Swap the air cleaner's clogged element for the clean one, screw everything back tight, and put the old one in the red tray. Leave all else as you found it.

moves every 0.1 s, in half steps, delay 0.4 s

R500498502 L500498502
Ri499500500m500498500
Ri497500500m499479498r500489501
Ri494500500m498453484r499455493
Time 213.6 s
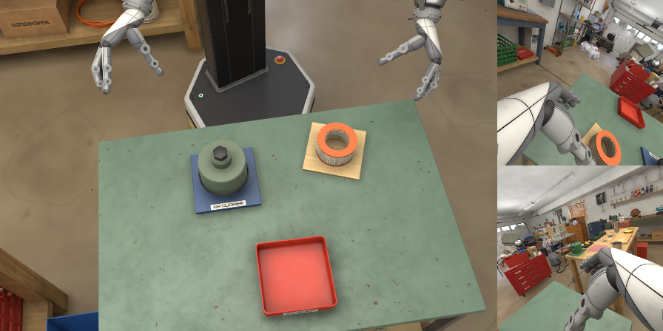C562 R430728422528563428413486453103t509490633i525612635m507613635r489613631e369669507 L584760445432555452432476569104t509510633i525388635m507387635r489387631e633757563

Ri493500499m500441458r499437468
Rm501458454r500446443
Rm502482466r501475449
Rr501494476
Rm500498493r501499493
Rm500500495r501500497
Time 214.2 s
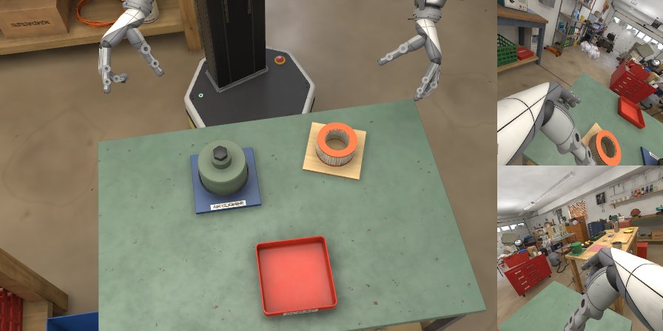C562 R430728422528563428413486454077t509490633i518612634m505556607r488557613e369669507 L584760445432555452432476569104t509510633i525388635m507387635r489387631e633757563

hold
Rr500501498 Lt500501500i500499500
Lt499507498i500491496m500495498r500498499
Lt498517492i500482490m500490493r500491495
Lt497525485i500475483m500475483r500482488
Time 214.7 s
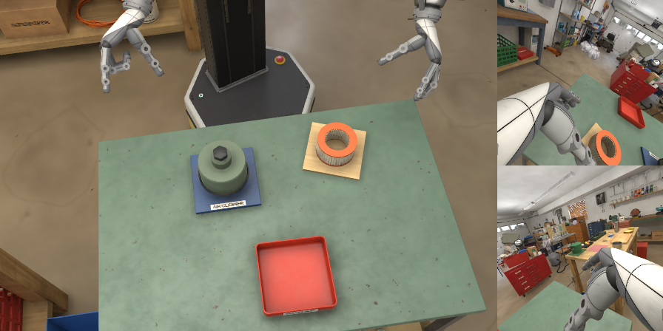C562 R430728422528563428413486453073t509490633i517612634m506547581r489543573e369669507 L584760445432555452432476569104t509510633i525388635m507387635r489387631e633757563

Lt498521485i500476480m500475481r500475482
Lt499513490m500484487r500482485
Lt500506495i500493491m500492492
Lm500497496r500494494
Lr500496496
hold
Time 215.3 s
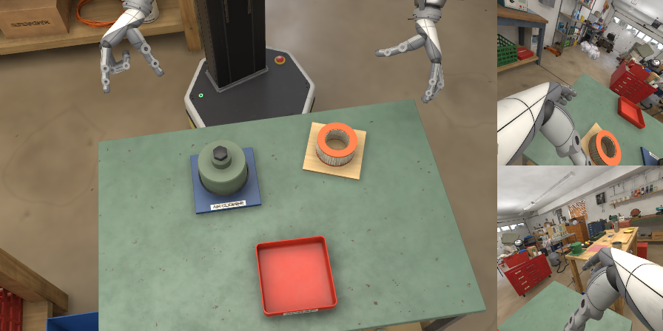C562 R430728422528563428413486453073t509490633i517612634m507547580r489544571e369669507 L584760445432555452432476569104t506534620i525365621m507365621r489370620e633757563

R508500499502500500500t501505501i500492502 L500500504500500496500t500500499i500503503m500503503r500504504
R531506490506500503500t501508501i499488502 L502502504503498490500t500496502i500507506m500507507r500508508
R546512481509500505500t502510500i500486501e475630368 L502504504506498485500t501493506i500510509m500510510r500511510
R543514481510500503500t502510500i500488500e475696348 L502506500508498485500t501491509i500511510m500511510r500512510
R530512483508502501500t502510500i500491500e496698365 L500504502508498487500t501488509i500511509m500511509r500512509
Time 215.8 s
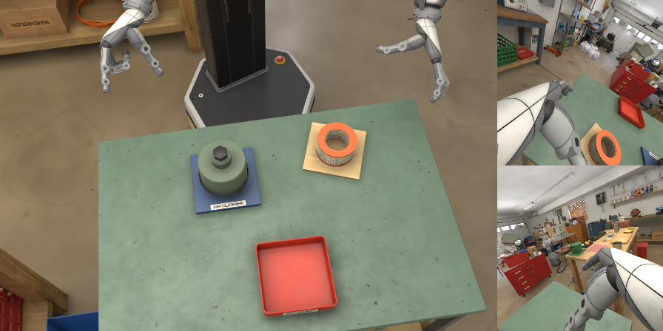C562 R430728422528563428413486453073t509490633i517612634m507547580r489544571e369669507 L584760445432555452432476569104t506539616i525358612m507357612r488357608e633757563

R529510489506502501500t501505500i500497500e523650392 L500500504506498487500t501489506i500511508m500511508r500511508
R535508492506500503500t501505500i500498500e540592416 L503500508503498488500t501489505i500511508m500511508r500511507
R539506492506500505500t500501500i500501500e542540436 L505500509503498488500t501493503i500511507m500511507r500511507
R544508489506500505500t500511500i500489500m500500499r500500499e546496449 L505502507506498487500t501496501i500511506m500511505r500511505
R552512484510500503500t500501500i500499500m500499500r500499500e556470450 L505502507508498483500t500497501i500512504m500512503r500511503
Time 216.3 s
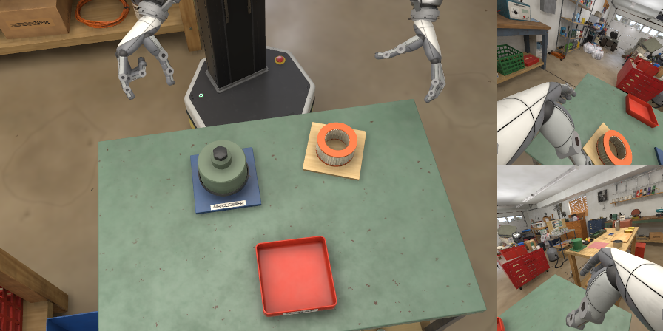C562 R439730418526570433413488453050t511504634i517594636m507547580r489544571e365701480 L585762445439565454428480567104t507529624i525371624m507371625r489372622e634753561

R558514483512500503500t500505500i500496500r500499500e560458451 L505500507508498481500t501494503i500511502m500511501r500511501
R567514482514500504500t500497500i500505500e573454448 L505500507511496477500m500506501r500505500
R583516481517500506500e592456440 L507496509511496473500t501492503i500505500m500506500r500504500
R597520483521500509500r500501500e610456436 L509494511511496471500t501491502i500503500m500504500r500503500
R606522488523500509500e620462439 L509494511511496473500t501490502
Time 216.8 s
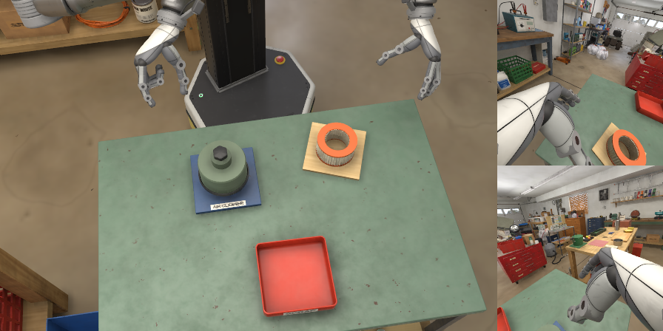C562 R450734414524575438413488452038t512513634i516587636m507547580r489543571e376709463 L586763447449574456425486565104t508517629i525388635m507388635r489389631e634749558

R609520495523500509500e623468448 L507496509508498481500
R608520503525500509500e624468458 L503496506t500498500i500501500
R608520511525500507500e624462472 Lt500490501i500507501m500504500
R604518520527500507500e625458484 Lt500499500i500501500m500501500
R603516528529500509500e626460492 Lt500498500i500501500
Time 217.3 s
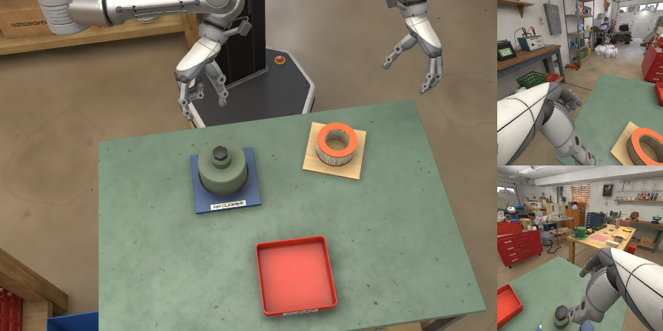C562 R472740410518585451413491451042t512510634i516591636m507547580r489543571e401698448 L589763449469587462421498561091t510505634i525398635m506398635r489397632e634741553

R601514536529500509500e629458503 Lt500502499i500496499m500498500
R598516544531500510500e625460513 Li500498500
R591518549533500510500e622468520
R579522547529500509500e610478523
R550534534519500506500e579492517
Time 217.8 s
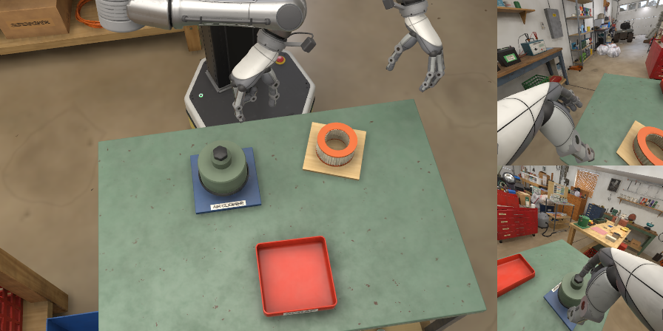C562 R500746414510596473413495450043t512510634i516592636m507547580r489544571e434687442 L590763449472589464421500561083t510499634i525401636m506400635r489398632e634739552

R524536519512500501500e545502507
R503524506e518504502
Re506504499
hold
hold
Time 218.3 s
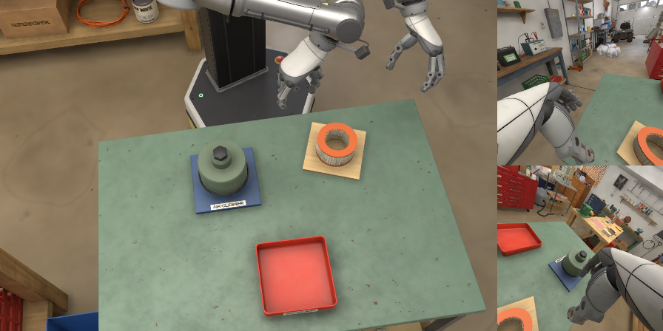C562 R522752426500600498413499451043t512510634i516592636m507547580r489544571e462679447 L590763449472589464421500561085t510499634i525398636m506398635r489398632e634739552

hold
hold
L496498502
R496496502 L496496504
hold
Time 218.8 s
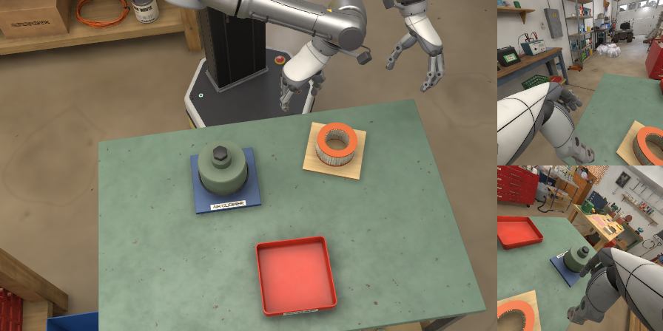C562 R523755427500600500413500451043t512510634i516592636m507547580r489544571e464679447 L590763449472589464421500561085t510499634i525398636m506398635r489398632e634739552

hold
hold
R498500502
B503499494
B508498479
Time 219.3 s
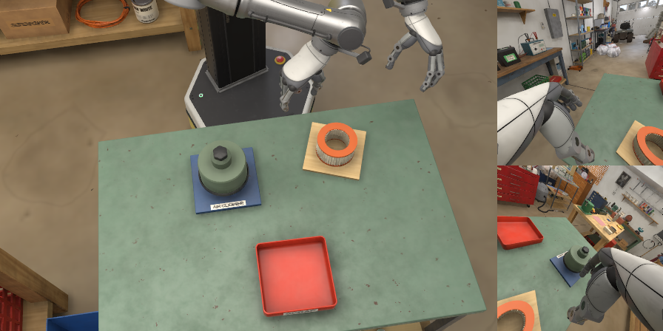C562 R523755426500600500413500451043t512510634i516592636m507547580r489544571e464679447 L590763450472589464421500561085t510499634i525398636m506398635r489398632e634739552

B515496462
R495502493500500500500 B522493447
B526492438
R494500498 B527492435
B525492437
L499494508 B521493447
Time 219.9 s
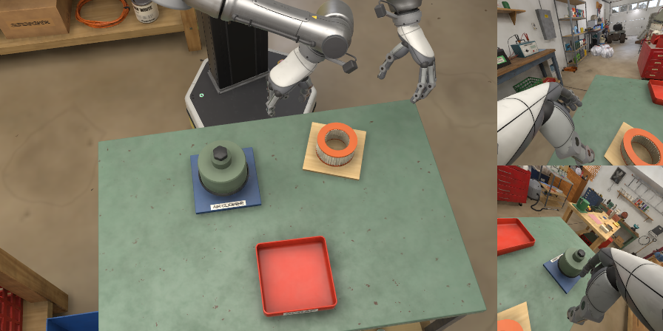C562 R512755420500600500410500457043t512510634i516592636m507547580r489544571e457679446 L581763438469589466426500567085t510499634i525398636m506398635r489398632e633739540

B515495461
B508497479
hold
hold
R503498504 L503498504500500500500
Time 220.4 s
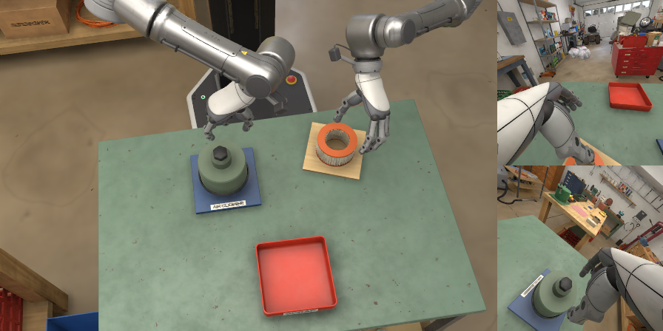C562 R479755404500600500403500477043t512510634i516592636m507547580r489544571e430679441 L549763407463589474442500581085t510499634i525398636m506398635r489398632e623739495

hold
hold
hold
hold
hold
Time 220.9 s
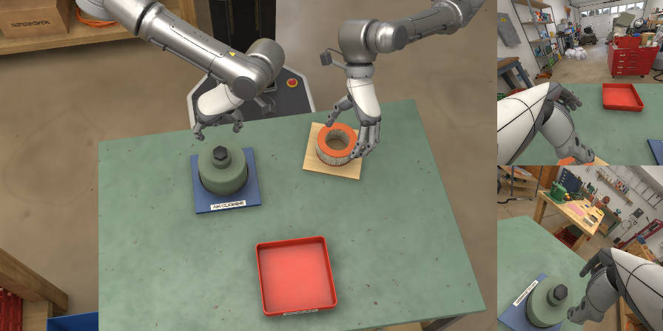C562 R475755403500600500402500480043t512510634i516592636m507547580r489544571e426679441 L546763405462589475444500583085t510499634i525398636m506398635r489398632e620739488

hold
hold
R498510490500504500500t500501500i500499500e516504497
R498520480500510500500t501503500i500497500e526504497
R498528482e523512493
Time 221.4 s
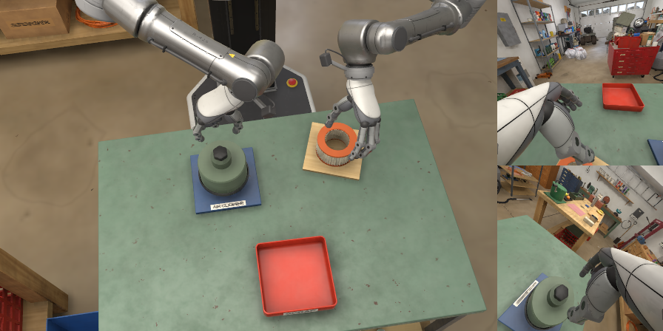C562 R475755403500600500402500480043t512510634i516592636m507547580r489544571e426679441 L546763404462589475444500583085t510499634i525398636m506398635r489398632e620739488

R498534490500504500500i500496500
R498538498t501502500i500496500
R498538502i500496500
R496536503t501502500i500495500
R498532502t501502500i500495500
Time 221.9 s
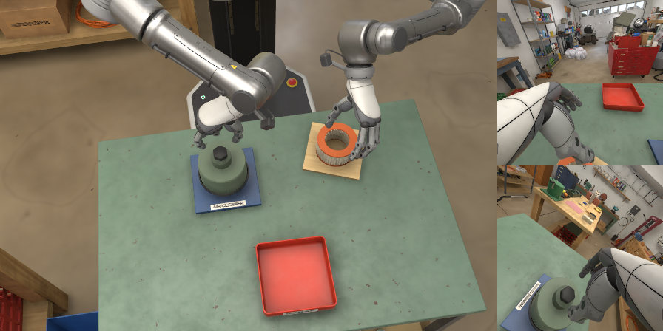C562 R475760400500600500401500484039t512512634i516589636m507547580r489544571e429680441 L546763404462589475444500583085t510499634i525398636m506398635r489398632e620739488

R498518502i500494500
Rt501503500i500494500
Ri500494499
Rt501504500i500494499m500501500
Rt501504500i500494500
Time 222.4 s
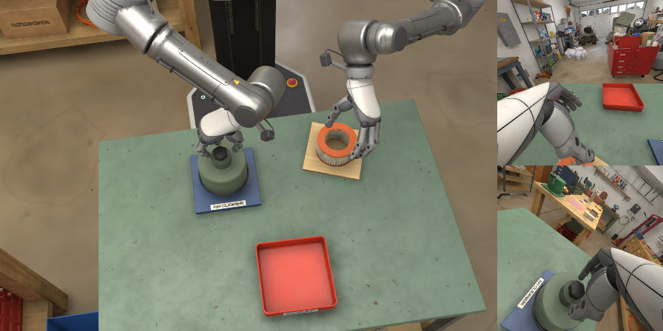C562 R475770399500600500401500485033t513515634i517582636m507546580r489544571e431685438 L546763404462589475444500583085t510499634i525398636m506398635r489398632e620739488

Rt501504500i500496500
Rt501504500i500502500
R498500502t501504500
Rt501504500
Rt501504500
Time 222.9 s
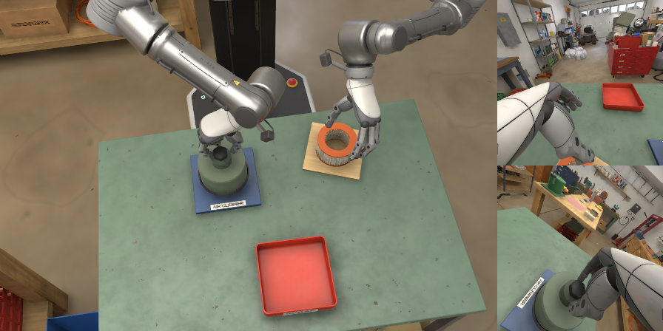C562 R475770399500600500401500485025t514520634i517575636m507547580r489544571e431685438 L546763404462589475444500583085t510499634i525398636m506398635r489398632e620739488

Rt500504500
Rt500504500
Rt500503500
Ri500497500
Rt501516496i501483496m500500498r500500498
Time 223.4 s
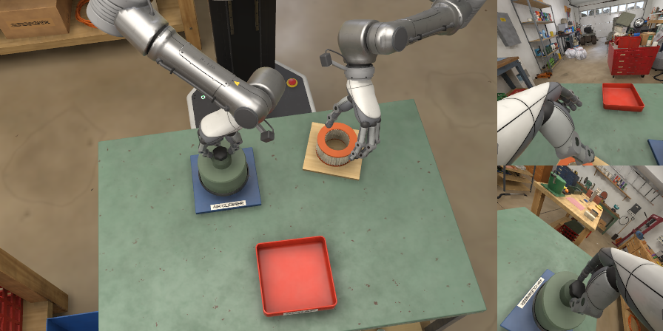C562 R475770399500600500401500485020t514526634i517577635m507547580r489544571e431686438 L546763404462589475444500583085t510499634i525398636m506398635r489398632e620739488

Rt503531489i504469489m500500496r500500497
Rt504536485i505465485r500500497
Rt504538484i506464485m500500497r500500497
Rt504540483i505463483m500500497r500500497
Rt505541481i505460481m500500497r500500497
Rt505541481m500500497r500501497
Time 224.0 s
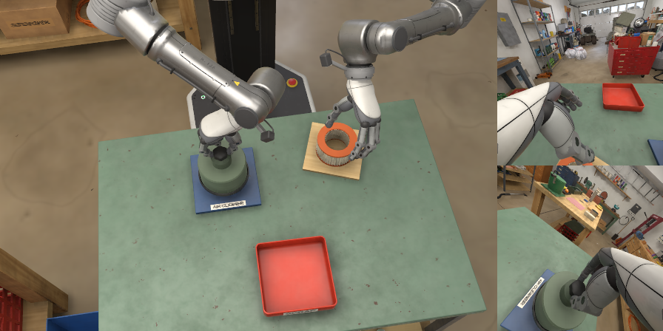C562 R475770399500600500401500485014t515529634i517573635m507547577r489544569e431686438 L546763404462589475444500583085t510499634i525398636m506398635r489398632e620739488

Rt505541481m500500497r500501497
Rt505541481m500500497r500501497
R496498501500482498500t505541481m500500497r500501497
R496498501500458498500t505541481m500500497
R496498501500438500500t505541481m500501498r500501498
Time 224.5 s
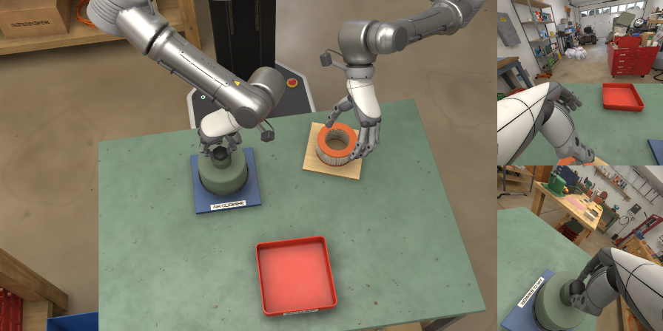C562 R475770399500600500401500485013t515531634i518573635m507547573r489544564e431686438 L546763404462589475444500583085t510499634i525398636m506398635r489398632e620739488

R496498501500426500500t505541481m500501498r500501499
R498498500500420500500t505541481e454476515
R498498500500420498500t505541481
R498498500500420498500t505541481
R498498500500422498500t505541481
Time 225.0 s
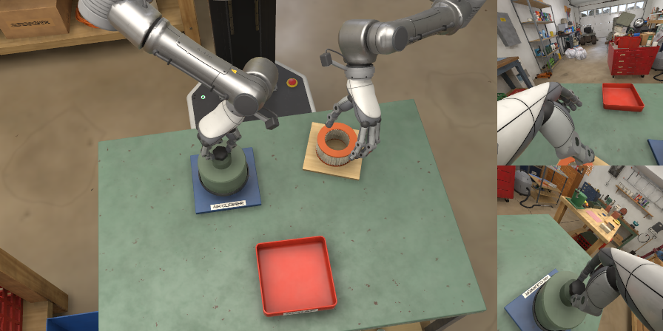C562 R475770400500600501411500454014t515530634i517573635m507548568r489546561e427683439 L546763404462589475444500583085t510499634i525398636m506398635r489398632e620739488

R498498500498444498500t505541481
Rt505541481
R498498500500494500500t505541481
Rt505541481
Rt505541481
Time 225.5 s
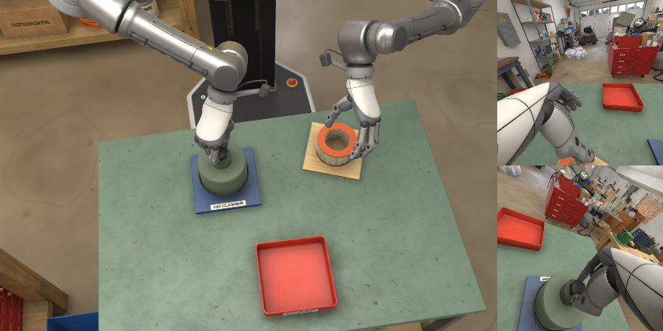C562 R475770400500600501462500408014t515530634i517573635m507549568r489546560e412679443 L546763404462589475444500583085t510499634i525398636m506398635r489398632e620739488

Rt505541481
Rt504536485i505465485
Rt501516496i501485496
Rt500499500i501500500
R498498500i501501500
Ri501501500
Rt500501500i500501500
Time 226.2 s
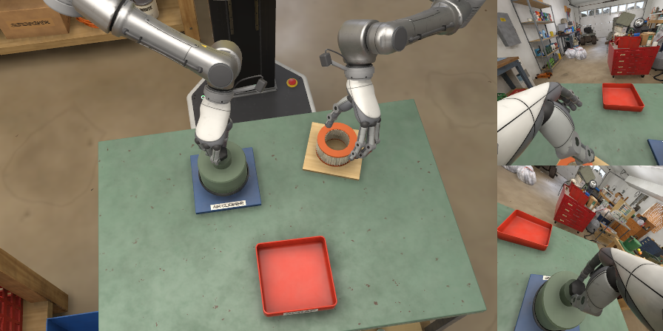C562 R475770400500600500467500406014t515530634i517573635m507549568r489546560e409678444 L546763404462589475444500583085t510499634i525398636m506398635r489398632e620739488

Rt500500499i500502500
Rt499495499i500506500m500499503r500499502
Rt498489499i499510500m500499506r500499505
Rm500500506r500499506
Rt499495501m500500507r500499506
Ri500500501m500500506r500499505
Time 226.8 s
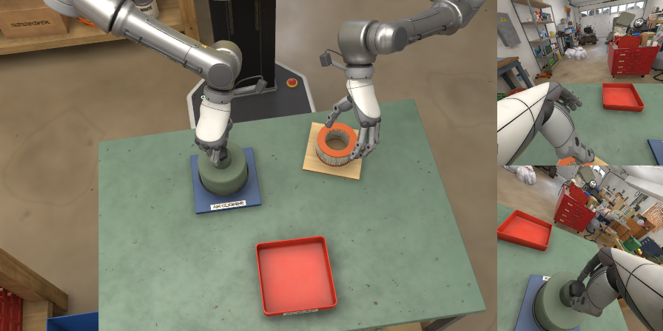C562 R475770399500600500467500406019t515527634i517575635m507549568r489546560e409678444 L546763404462589475444500583085t510499634i525398636m506398635r489398632e620739488

Rm500499505r500498505
R499498496t500501500m500500503r500499503
R498498488m500500502
R493498487
R488498492
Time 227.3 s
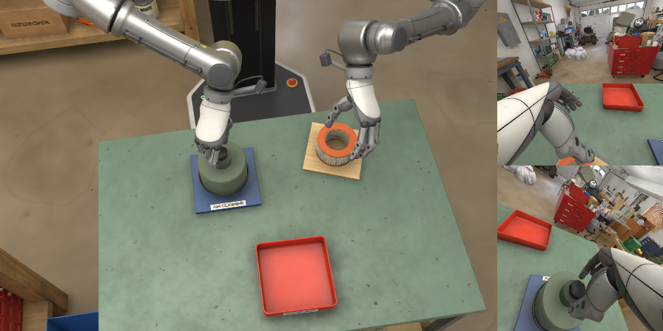C562 R475770399500600500467500406033t513517634i517585635m507547577r489545568e409678444 L546763404462589475444500583085t510499634i525398636m506398635r489398632e620739488

R479498496
R471498496
R467498486t500503500
R470498471
R484498460t501505500e499508496
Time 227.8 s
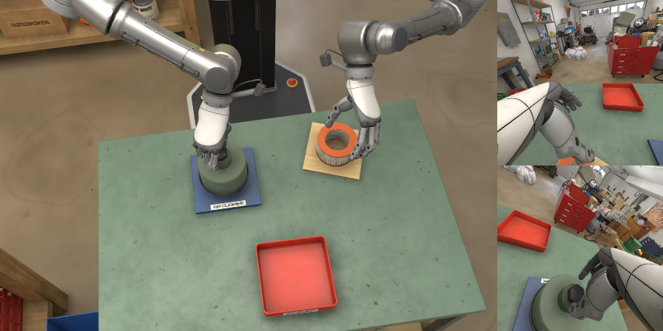C562 R474770397500600500467500406032t513517634i517584636m507547580r489543571e408679444 L546763404462589475444500583085t510499634i525398636m506398635r489398632e620739488

R502498457t501506500e516508491
R523498463t501507500
R540498476
R548498496
R544496518
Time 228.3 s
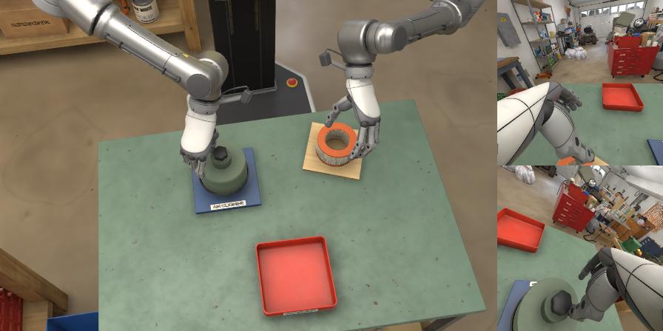C562 R467770391500600501467501406035t513514634i517584636m507547580r489543571e403680445 L546763404463589475444500583085t510499634i525398636m506398635r489398632e620739488

R531496533t500498500
R515498544t499496500
R497500545t499494500
R478498541t498490500
R459500531t498489500
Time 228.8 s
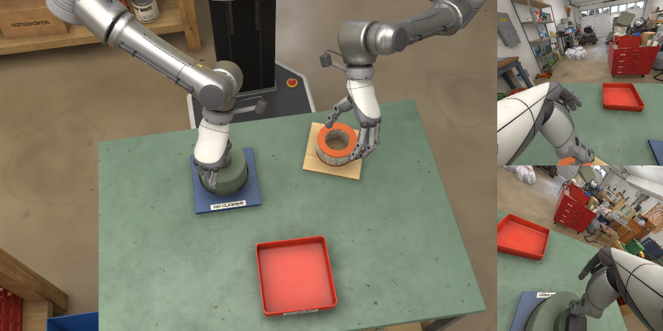C562 R476770387500600501467500406026t514523634i517584636m507547580r489543571e412681442 L546763404462589475444500583085t510499634i525398636m506398635r489398632e620739488

R448500514t499494500
R452500493
R463500477
R479498465t500503500
R496498458t501504500
